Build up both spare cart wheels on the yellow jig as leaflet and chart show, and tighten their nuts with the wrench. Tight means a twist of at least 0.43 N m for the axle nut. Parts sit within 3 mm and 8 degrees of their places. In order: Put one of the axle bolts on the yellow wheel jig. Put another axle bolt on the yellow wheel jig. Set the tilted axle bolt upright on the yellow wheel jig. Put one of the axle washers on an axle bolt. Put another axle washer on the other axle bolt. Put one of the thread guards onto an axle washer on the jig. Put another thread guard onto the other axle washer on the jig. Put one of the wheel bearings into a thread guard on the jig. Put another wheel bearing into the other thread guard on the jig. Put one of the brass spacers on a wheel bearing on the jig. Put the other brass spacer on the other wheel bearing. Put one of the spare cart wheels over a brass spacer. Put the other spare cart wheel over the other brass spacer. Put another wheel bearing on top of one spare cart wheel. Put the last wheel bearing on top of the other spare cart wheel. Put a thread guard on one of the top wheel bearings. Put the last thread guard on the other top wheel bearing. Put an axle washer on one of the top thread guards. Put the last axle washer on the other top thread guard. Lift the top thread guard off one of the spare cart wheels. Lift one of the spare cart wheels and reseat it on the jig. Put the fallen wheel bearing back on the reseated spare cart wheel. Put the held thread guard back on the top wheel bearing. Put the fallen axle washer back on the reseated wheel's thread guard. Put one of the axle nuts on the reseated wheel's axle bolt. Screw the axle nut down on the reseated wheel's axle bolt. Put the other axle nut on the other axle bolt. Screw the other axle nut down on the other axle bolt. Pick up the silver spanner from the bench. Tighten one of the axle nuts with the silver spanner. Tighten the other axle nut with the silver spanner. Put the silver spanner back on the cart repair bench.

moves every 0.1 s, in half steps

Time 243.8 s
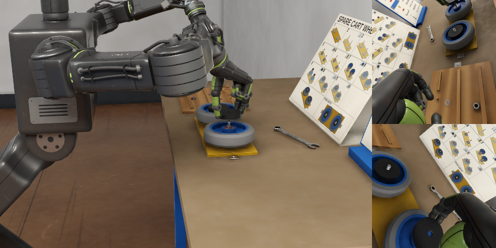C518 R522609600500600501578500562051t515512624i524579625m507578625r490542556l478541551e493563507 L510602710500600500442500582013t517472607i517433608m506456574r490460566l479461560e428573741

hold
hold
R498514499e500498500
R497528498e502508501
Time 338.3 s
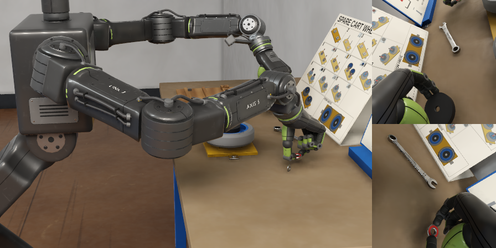C518 R560629571502600503573497568007t518530607i518562608m506544565r490541558l479540552e487588501 L557622667500600499443500582052t515486625i524420625m506420625r490457556l478458551e476578718

R497492500
R496466502m500501498r499501499l500501499
R494436508
R485416524499500502500
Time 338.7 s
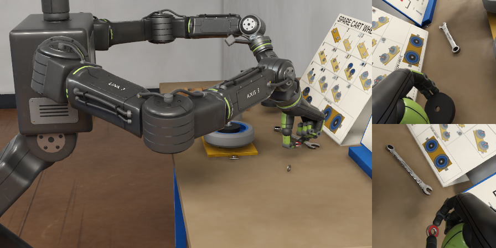C518 R559620573502600503573497568008t518530607i518562608m506544563r490542557l478541551e487585501 L557622667500600499443500582052t515486625i524420625m506420625r490457556l478458551e476578718

R475412544498500503500t499504498m500501500r500501499
R462430567498500503500e527466528
R452456584498500503500e531470536
R446478592496500505500
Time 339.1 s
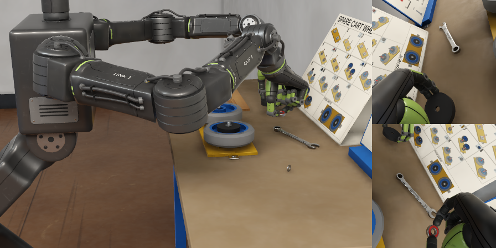C518 R550608588499600501573500568008t517530607i518562608m506545563r490543556l478541551e493578506 L557623667500600499443500582052t515486625i524420625m506420625r490457556l478458551e476578718

R445492593496500505500
R445496593496500505500
R443498595496500505500
R443498595498500503500
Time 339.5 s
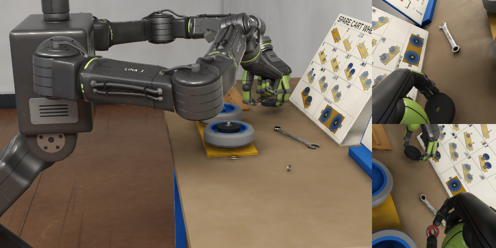C518 R537608609495600497573505568008t517530607i518562608m506545563r490543556l478541551e501576519 L557622668500600499443500582052t515486625i524420625m506420625r490457556l478458551e476578718

R445498593498500503500
R443498595496498505500e529484582
R443498595
R444498591499500504500
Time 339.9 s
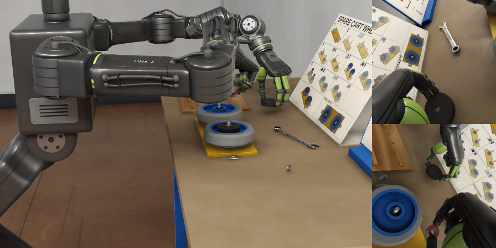C518 R525608630492600495573509568008t517530607i518562608m506545563r490543556l478541551e507573537 L557622668500600499443500582052t515486625i524420625m506420625r490457556l478458551e476578718

R447502587498500506500
R460520563
R475534536
R489524512
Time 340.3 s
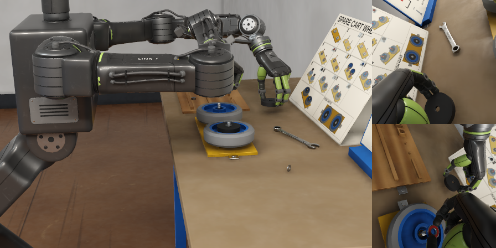C518 R518613642490599493572512568008t517530607i518562608m506545563r490543556l478541551e508575552 L557622668500600499443501582052t515486625i524420625m506420625r490457556l478458551e476578718

R497506500
hold
hold
hold
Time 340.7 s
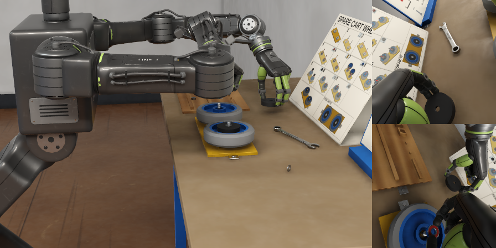C518 R518613642490599494572511568008t517530607i518562608m506545563r490543556l478541551e508575552 L557622668500600499443500582052t515486625i524420625m506420625r490457556l478458551e476578718

hold
R498498496
hold
R498498496
hold
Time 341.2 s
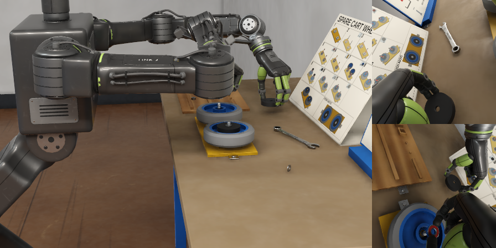C518 R518613642490599494572511568008t517530607i518562608m506545563r490543556l478541551e508575552 L557622668500600499443500582052t515486625i524420625m506420625r490457556l478458551e476578718

hold
R498510499496500502500
R497520498493500502500
R497520498
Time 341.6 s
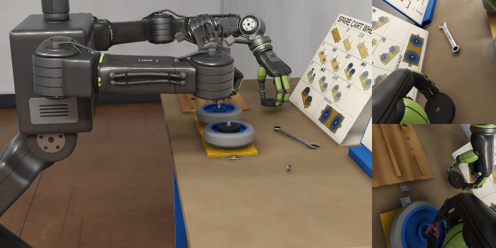C518 R518616642489599491572514568008t517530607i518562608m506545563r490543556l478541551e508576553 L557622668500600499443500582052t515486625i524420625m506420625r490457556l478458551e476578718

R498516499
R498516499
R497516498
R497510498
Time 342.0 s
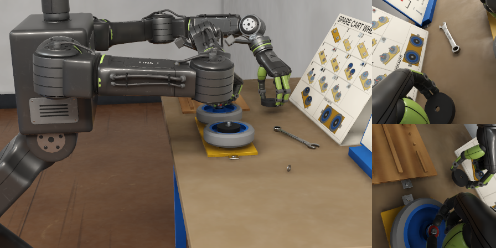C518 R518620642489599491572514568008t517530607i518562608m506545563r490543556l478541551e508578553 L557622668500600499443500582052t515486625i524420625m506420625r490457556l478458551e476578718

hold
hold
hold
Rt500503498i500496499
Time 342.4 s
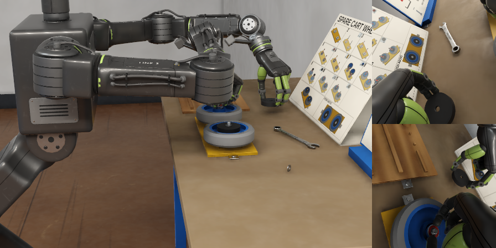C518 R518620642489599491572514568008t517530607i518562608m506545563r490543556l478541551e508579553 L557622668500600499443500582052t515486625i524420625m506420625r490457556l478458551e476578718

Rt500501499i500499499
Rt500499500i500501500
Rt500496501i500503500
Rt500495500i500505500
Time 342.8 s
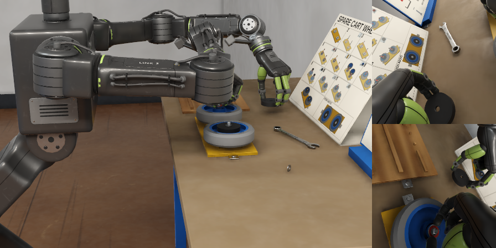C518 R518620642489599491572514568011t517528607i518563607m506545563r490543556l478541551e508579553 L557622668500600499443500582052t515486625i524420625m506420625r490457556l478458551e476578718

Rt500497500
hold
Ri500502501
hold
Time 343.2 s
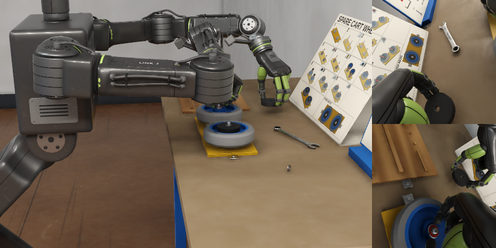C518 R518620642489599491572514568015t517526607i518566607m506545563r490543556l478541551e508579553 L557622668500600499443500582052t515486625i524420625m506420625r490457556l478458551e476578718

Ri499502501
hold
R500494497502500497500
R500488497505500494500i500502502
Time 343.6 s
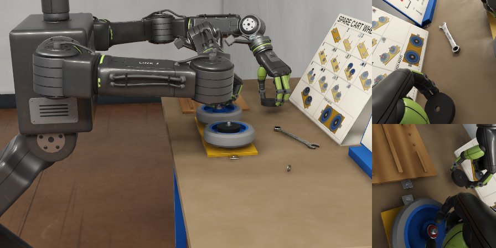C518 R518620642491599492572512568016t517526607i517568608m506545563r490543556l478541551e508579552 L557622668500600499443500582052t515486625i524420625m506420625r490457556l478458551e476578718

R498488499506500492500i500502501m500500501r500500501l500500501e500494490
R497492498509500492500i500500499m500499505r500500503l500500503e500494487
R497494498509500492500t500500499m500500506r500499503l500499503e500498487
R497494498509500492500m500500506r500498506l501498505
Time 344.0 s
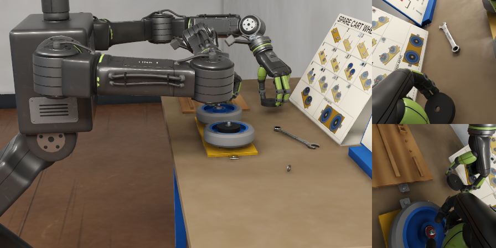C518 R518618642497600498573504568015t517526607i518568608m506545568r490542559l478541554e508578550 L557623668500600499443500582052t515486625i524420625m506420625r490457556l478458551e476578718

R498492499509500492500m500500505r500499504l501499503
R498494499508502493500m500499504r500500504l500500503
R497496498504500495500m500499503r500500502l500500502
Rm500499502r500500502
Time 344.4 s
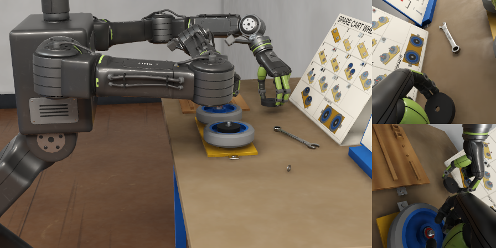C518 R518617642501600502573498568015t517526606i518568607m506544573r490541564l478540558e508578548 L557622668500600499443500582052t515486625i524420625m506420625r490457556l478458551e476578718

Rr500500502l501500501
Rl501500501
Rt500505500i500495500r500499501
Rr500499501l500499501
Ri500495500
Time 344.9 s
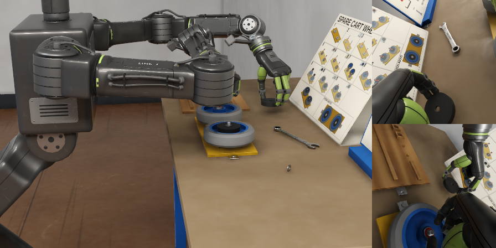C518 R518617642501600502573498568009t517530606i518564608m506543574r490540566l479539559e508578548 L557622668500600499443500582052t515486625i524420625m506420625r490457556l478458551e476578718

Ri500496500
Rt500501500
Rt500502500
Rt500500499i500498499
Rt501505497i501493497m500500498r500500498l501501498
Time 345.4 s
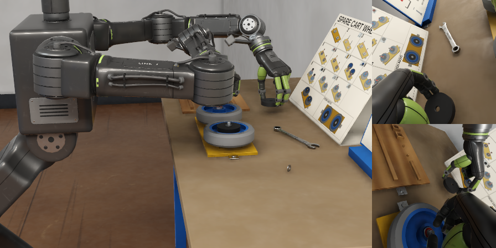C518 R518617642501600502573498568004t517532606i518560607m506543574r490540566l479539560e508578548 L557622668500600499443500582052t515486625i524420625m506420625r490457556l478458551e476578718

Rt500501499i500498499m500501500r500500499l501500500
Rt501505499i501496499m500500498r500500498l500500499
R498500499t500499502i499504502m500500502r500500501l500500501
R498506499
R500510497
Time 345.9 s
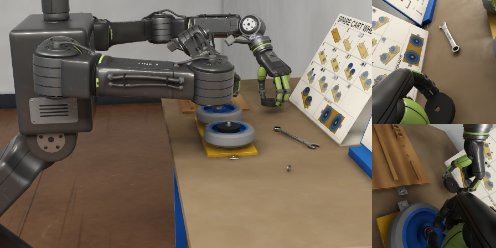C518 R518618642501600502573498568002t518534606i518560608m506543574r490540566l479539559e508579548 L557622668500600499443500582052t515486625i524420625m506420625r490457556l478458551e476578718

R500510497
R498508496t500499500
R497504498
hold
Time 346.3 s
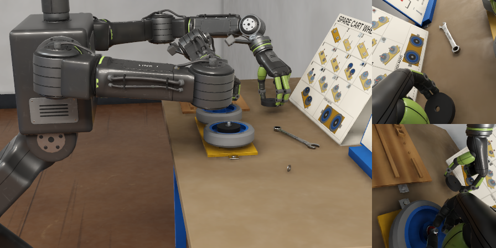C518 R518620642501600502573498568004t518533606i518561608m506543575r490540566l479539559e508580547 L557622668500600499443500582052t515486625i524420625m506420625r490457556l478458551e476578718

R498498499
hold
Rt499494500i499506500
hold
hold
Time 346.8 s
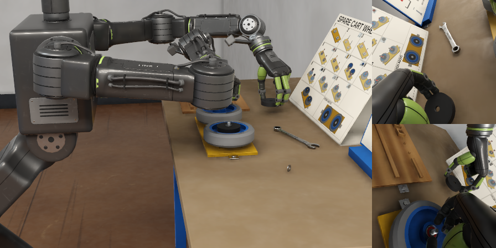C518 R518620642501600502573498568012t517528606i517566608m506543575r490540566l479539559e508580547 L557622668500600499443500582052t515486625i524420625m506420625r490457556l478458551e476578718

hold
R498492499 L497492498
R498466496 L495466496
R502440487 L490438493
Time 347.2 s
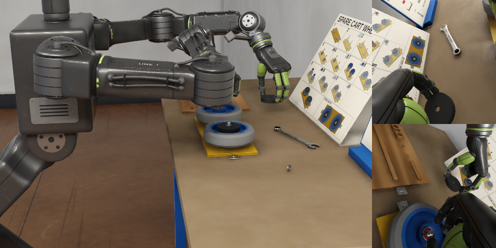C518 R518616642501600502573498568013t517527606i517567608m506543575r490540566l479539559e508579548 L557618667500600499443501582052t515486625i524420625m506420625r490457556l478458551e476577718

R513438457 L470426477
R522452424500498500500 L446428462e482460517
R529474402 L427450450
R531492396500498500500 L418478443500500503500
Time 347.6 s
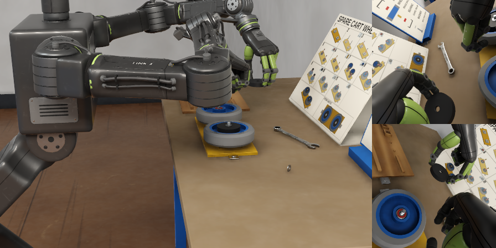C518 R524607625502600502572497569013t517527606i517567608m506543575r490540566l479539559e506575534 L544606659500600500443500582052t515486625i524420625m506420625r490457556l478458551e472569722

R534500395499496502500 L412494441
R536498397e461506408 L412498441
R534498395500498500500e455500411 L410498440499500502500e482492514
R531498396500498500500 L415500443e490490507
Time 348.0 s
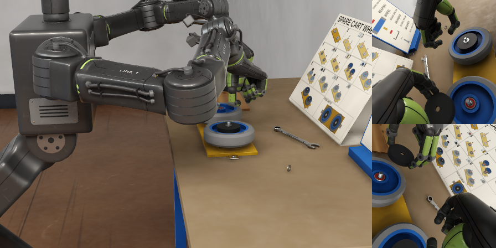C518 R532607602501600502571498571013t517527606i517567608m506543575r490540566l479539559e497576513 L525605646499600499443500582052t515486625i524420625m506420625r490457556l478458551e467568726

R532498394500496500500 L435512456e494496505
R534500395 L459528471
R536498397498498499500 L480518487
R533502397498498499500
